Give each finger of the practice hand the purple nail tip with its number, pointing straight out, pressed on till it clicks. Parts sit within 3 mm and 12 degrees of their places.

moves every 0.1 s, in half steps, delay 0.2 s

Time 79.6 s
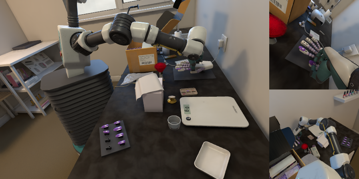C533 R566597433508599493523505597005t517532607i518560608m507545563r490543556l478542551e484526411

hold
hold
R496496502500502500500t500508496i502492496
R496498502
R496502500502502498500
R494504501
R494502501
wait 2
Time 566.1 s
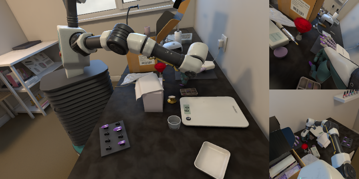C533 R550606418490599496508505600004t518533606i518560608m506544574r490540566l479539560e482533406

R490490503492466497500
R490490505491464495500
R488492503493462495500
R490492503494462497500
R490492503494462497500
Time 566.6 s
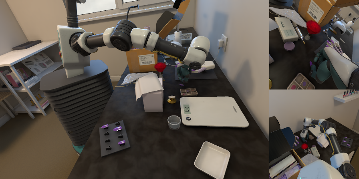C533 R549605419496599486479513597004t518533606i518560608m506544574r490540566l479539560e485531410

R492492503496462496500
R490494503498462496500
R492496501498464498500
R494496501498464500500
R494496501498462502500
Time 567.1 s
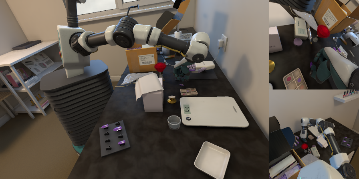C533 R548604419505598483448517584004t518533606i518561608m506544574r490540566l479539560e487530414

R494496501498460502500
R494496501498460502500
R494496501496462502500
R494494501496462502500
R494494501496462502500
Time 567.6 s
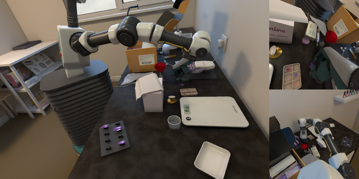C533 R548604419509598484425517564004t518533606i518560608m506544574r490540566l479539560e490530419

R494496501494460503500
R494496501494460503500
R496496500494462501500
R496496500494464501500
R494496501492464501500
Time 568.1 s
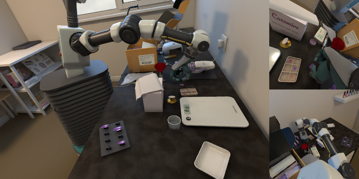C533 R547604418512598484408517534004t518533606i518560608m506544574r490540566l479539560e492529424

R494494501492464501500
R494496501492466501500
R496496500492466501500
R498498500490466503500
R498498500488468503500
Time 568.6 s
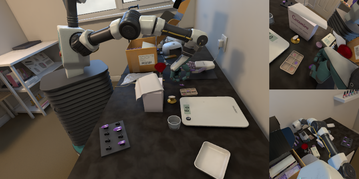C533 R547604418517597482402517503004t518533606i518560608m506544574r490540566l479539560e492525426

R498498500487470506500
R500498500487470506500
R500500502484468504500
R500502500484468504500
R500500500484470504500
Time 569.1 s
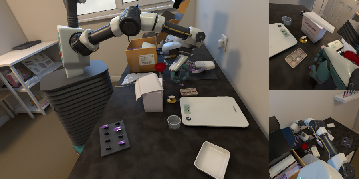C533 R548605418519596477405512471004t518533606i518560608m506544574r490540566l479539560e493522431

R498500500484472502500
R498502500482470500500
R498502500484470500500
R498504500484472500500
R498504500486472498500
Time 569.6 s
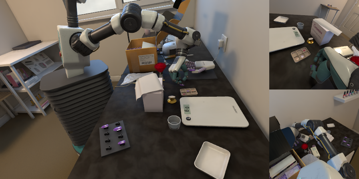C533 R549606417524592470415505448004t518533606i518560608m506544574r490540566l479539560e493519434

R498506500485474496500
R498508500487474495500
R498508500490480497500
hold
R498498500498498498500
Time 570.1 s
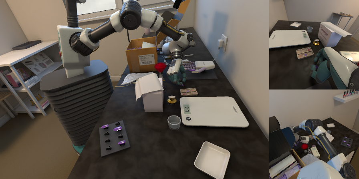C533 R549608417534587465432498427004t518533606i518560608m506544574r490540566l479539560e493517437

R496496500
hold
hold
hold
R498500500
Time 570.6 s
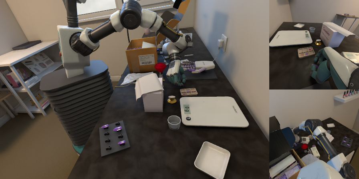C533 R549609417536586465433497425004t518533606i518560608m506544574r490540566l479539560e493517437

R496504500
R496504500
R498502502
hold
hold
R496496500
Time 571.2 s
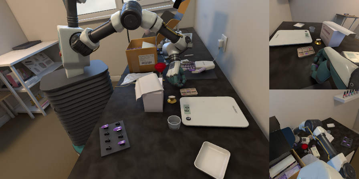C533 R549610417536587465433497426004t518533606i518560608m506544574r490540566l479539560e494517437

hold
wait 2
Rt500505500i500495500
hold
Ri500495500
R498496500i501495500
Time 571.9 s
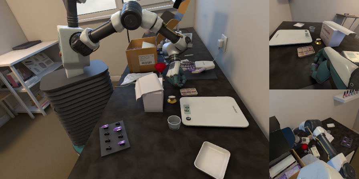C533 R549610417536587465433497426001t518535606i518558608m506544574r490540566l479539560e494517438

Ri501495500
Rt500501500
Rt500503500
Rt500501499i500498499
Rt500503498i500496497m500500497r500501498l500500498
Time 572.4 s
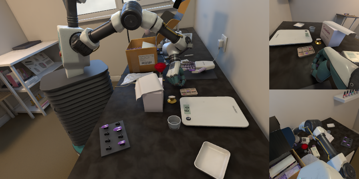C533 R549610417536587465433497426000t518538606i519553608m506544574r490540566l479539560e494518438

R498496500t500503497r500500497l501500497
Rt500505498i501495497m500500497
Rm500500497r500500497l501501497
Rm500500497r500500497
Rt501504498m500500497l500500498
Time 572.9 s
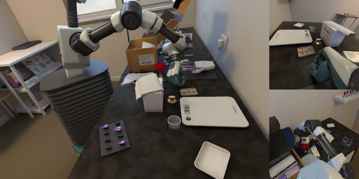C533 R549610417536587465433497426000t518538606i519552608m506544572r490540564l479539557e494518438

Rm500500497r500500497l500500498
Rm500500497l500500498
Rm500500497r500501498l500501498
hold
R496490500504502502500
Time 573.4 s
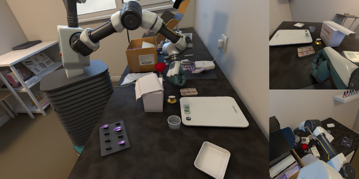C533 R549610417536587465433497426000t518538606i519552608m506544567r490540559l479540554e494518438

R496484500507506505500m500501499r499501499l500501499
R496482500511512507500
R496486500513516509500
R494490501517518510500
R492490503519520510500
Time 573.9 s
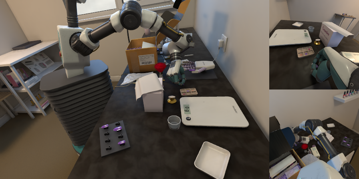C533 R549608417531590468429499429000t518538606i519552608m506545564r490542558l478542552e493517436

R490490503521524510500
R488490503523526512500
R488492501525526511500
R488492501525526511500
R488494501525526509500
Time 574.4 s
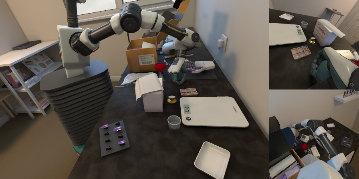C533 R547607418516597480417503445000t518538606i519552608m506545564r490542558l478542552e493521432

R488494503525524507500
R488496503525522507500
R488496503525522507500
R488496503525524507500
R486496504523522506500
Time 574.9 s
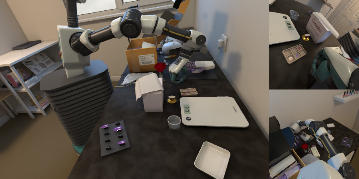C533 R544607420506600500406505465000t518538606i519552608m506545564r490542558l478542552e493526427

R486496504525522503500
R486498504525522503500
R488498503526522503500
R489498505526522501500
R487498506526522501500
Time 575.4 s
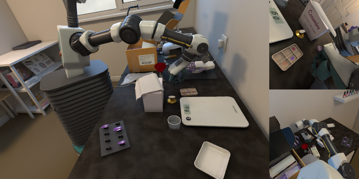C533 R542607421503598520401506485000t518538606i519552608m506545564r490542558l478542552e492531422

R487498506526520499500
R488498503526520499500
R488498503526520499500
R488500503526520497500
R489500505526520497500
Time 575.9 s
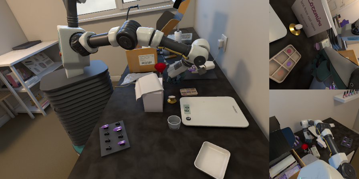C533 R540607423508592539400507503000t518538606i519552608m506545564r490542558l478542552e489534416

R489500505528518495500
R490500505527518493500
R490502503525518493500
R490502505525518493500
R490502505527518491500
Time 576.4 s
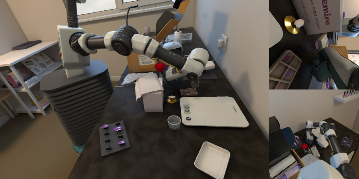C533 R539608424520579558403507523000t518538606i519552608m506545564r490542558l478542552e483537406

R490500505525516491500
R492500503515510494500
hold
hold
hold
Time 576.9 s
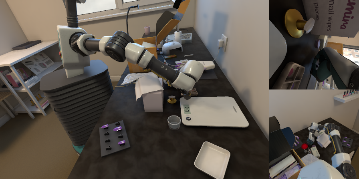C533 R539609425531566569407506536000t518538606i519552608m506545564r490542558l478542552e478540401

hold
hold
hold
R494494503
hold
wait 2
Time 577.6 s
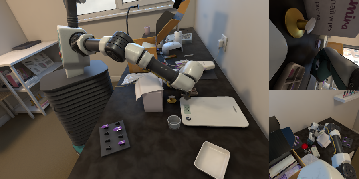C533 R539609425531566569407506536000t518538606i519552608m506545564r490542558l478542552e478540401

R494498501
hold
R496498500
R496496500t499504497r500501499
R494496499
R494498499500500502500
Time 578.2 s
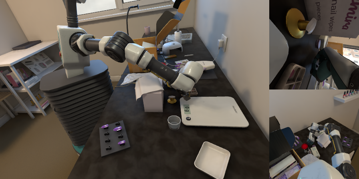C533 R539609425531566569407506536000t518538606i519552608m506545564r490542558l478542552e478540401

R494498499
R496498498500500502500
R494498499500500502500t501505498
R494498499498500502500m500500499
R494498501498500502500r500501499l500500499
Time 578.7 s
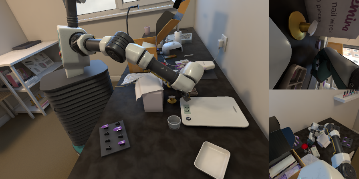C533 R538610425530566569407505536000t517538606i519552608m506545564r490542557l478542552e479541401

hold
Ri501496498m500500499
hold
hold
hold
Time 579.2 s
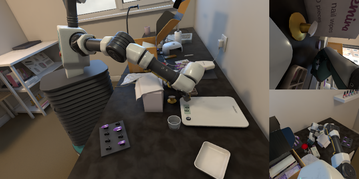C533 R538610424529567568407504536000t517539605i520550607m506545563r490543556l478542551e479541402

Rt501504498
Rt501503499i500498499r500500499
R496496498t501502499m500500502r500499501l501500501
R494496497498500502500t501504498i500496498
R494496497496502504500t500503499i500497499
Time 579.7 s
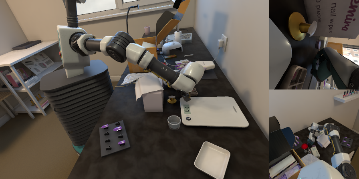C533 R538610424529567568407504536000t517539606i520550607m506545563r490543556l478542551e479541402

R491496495495502507500t500502499i500498499r500500501
R491494495491500507500m500499502r500500502l500499502
R491496493489500507500
R493496495489500507500t501503499
R493496495487500507500
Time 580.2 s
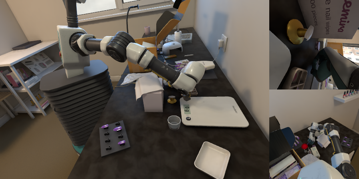C533 R537610423526572565407501536000t517539606i519550607m506544565r490542558l478541553e479541402

R493496495487500507500
R494496497487500507500t501503499i501497499
R494494497487500506500t501504498i501496498m500501499r500500499l501500499
R494494497488500503500m500501498r500500498l500501498
R494494497492500503500
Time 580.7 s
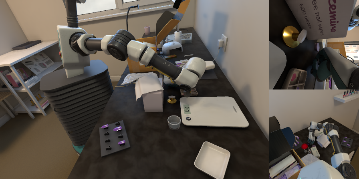C533 R537610420521581555407500536000t517539606i520550607m506544566r490542559l478541554e481539403

R494494501496500502500t500502499i500498499
R494494503m500500501r500500501l501499501
Rt500501499i500499499m500499502r500500502l501499502
Rm500499503r500499502
Rr500499502
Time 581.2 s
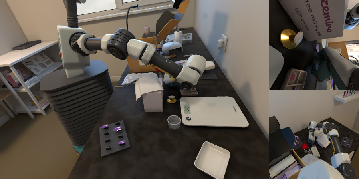C533 R536610420520583552407499536000t517539606i520550607m506545565r490542558l478541552e480538403

R496494502498500500500i500499499m500500502l500500501
R496488502494500503500t501499500i500503500m500500502r500500502l500500502
R499482508486500504500t501494501i499509500m500501504r500500502
R504480522477500507500t500492502i498511500m500501504
R510484533471500507500t500494501r500500502l500500502
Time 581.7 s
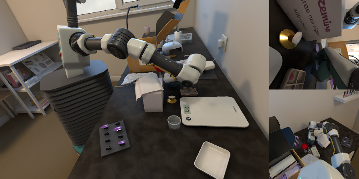C533 R536610420519584550407499537000t517539606i519552607m507544568r490541561l478540555e481538404

R510492533471500507500i499504501m500500502r500500502
R507496525476500505500m500500502
R502496514486500502500r500500502l500500502
R496496504m500499501
Rm500499501
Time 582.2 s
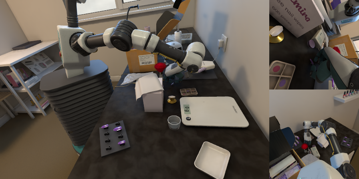C533 R539608426514594529407503536007t518532607i518562608m507544573r490541564l478540558e484532410

Rr500499501l501499501
hold
Rr500499501
hold
hold
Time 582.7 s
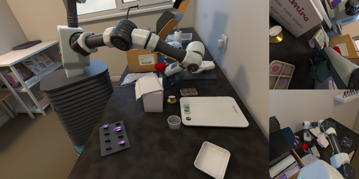C533 R539608426515594529407503536007t518532607i518562608m507543574r490540566l479539559e484531409

hold
hold
hold
hold
hold
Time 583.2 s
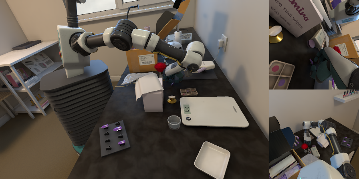C533 R539608426515594529407503536007t518532607i518562608m507543574r490540566l479539559e484531410

hold
hold
hold
hold
hold
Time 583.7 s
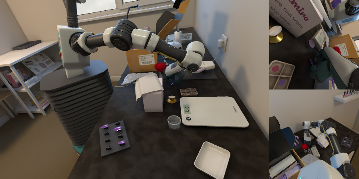C533 R539608426515594529407503536007t518532607i518562608m507543574r490540566l479539559e484531410

hold
hold
hold
hold
hold
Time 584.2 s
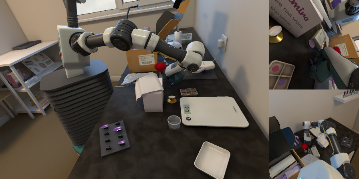C533 R539608426515594529407503536007t518532607i518562608m507543574r490540566l479539559e484531409

hold
hold
hold
hold
hold
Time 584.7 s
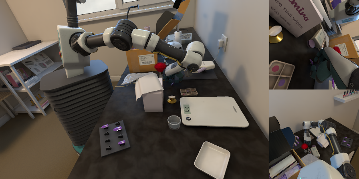C533 R539608426515594529407503536007t518532607i518562608m507543574r490540566l479539559e484531410

hold
hold
hold
hold
hold
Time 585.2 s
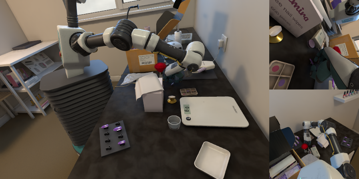C533 R539608426515594529407503536007t518532607i518562608m507543574r490540566l479539559e484531410

hold
hold
hold
hold
hold
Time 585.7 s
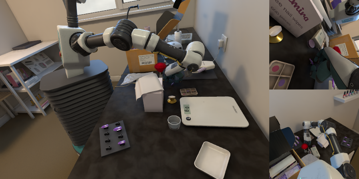C533 R539608426515594529407503536007t518532607i518562608m507543574r490540566l479539559e484531410

hold
hold
hold
hold
hold
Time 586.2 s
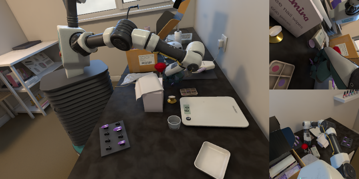C533 R539608426515594529407503536007t518532607i518562608m507543574r490540566l479539559e484531410

R498494498498512502500
R500494496498524504500
R499494494498530504500
R499496492498530502500
R501496492498530502500
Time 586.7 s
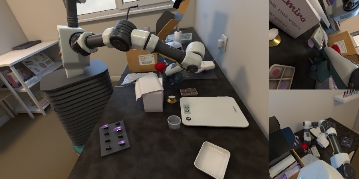C533 R539608425516595526412502548007t518532607i518562608m507543574r490540566l479539559e483532408

R501496494498530504500
R501496494498532504500
R499496494498528504500
R498496496500518502500
hold
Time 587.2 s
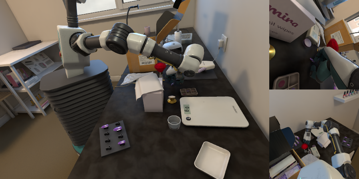C533 R541608422519596520428500569007t518532607i518562608m507543574r490540566l479539559e479533403

hold
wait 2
R494498499
hold
R496498498
R496498500
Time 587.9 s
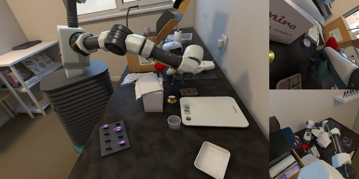C533 R541609422519596520430499571007t518532607i518562608m507543574r490540566l479539559e479534402

R496498498
R498498496
hold
R500496498
R500496498
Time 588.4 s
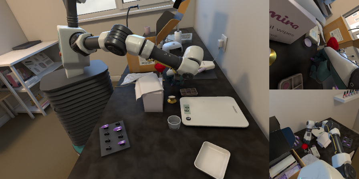C533 R541609421519596520430499571006t518532607i518562608m507543574r490540566l479539559e479534403

hold
R498496500
hold
R496496500
hold
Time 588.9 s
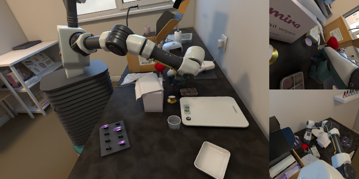C533 R542609421519596520430499571006t518532607i518562608m507543574r490540566l479539559e480534403

hold
hold
R496494500
R496492500
R494490503
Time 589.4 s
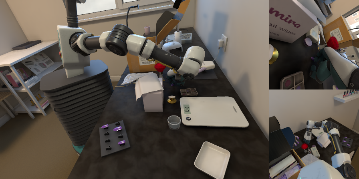C533 R542609421519596520430499571006t518532607i518562608m507543574r490540566l479539559e480534403

R489492507500504500500
R485494512502506502500
R481496514504508502500
R482498516504508502500
R485502514504506502500
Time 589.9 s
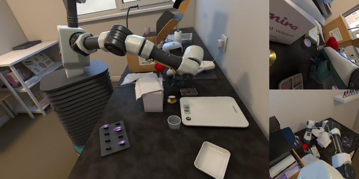C533 R541609422520596520431499573006t518532607i518562608m507543574r490540566l479539559e478534402

R491504507502504502500
R494504503
R496502500
hold
hold
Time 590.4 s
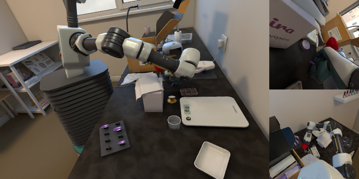C533 R539610424519596522435496576006t518532607i518562608m507543574r490540566l479539559e476535399

hold
R496496502
hold
hold
hold
R494494501
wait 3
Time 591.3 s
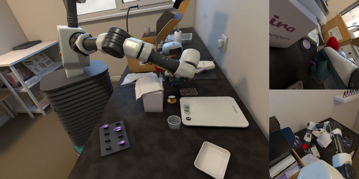C533 R539611424519596522435496576006t518532607i518562608m507543574r490540566l479539559e476535399

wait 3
Rt500505500i501495500
hold
Ri501495500
Ri500495500
Rt500498499i500498499
Rt500500498i500497498m500500498r500500498l500500498
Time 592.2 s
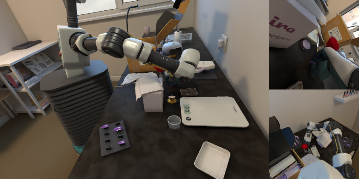C533 R539610424519596522435496576000t518536607i519558609m507543574r490540566l479539559e476535399

Rm500500497r500500497
Rt500503499i500497499m500500497l500500497
Rm500500497r500500497
R494494501m500500497l500500498
Rm500500497r500501498l500501498
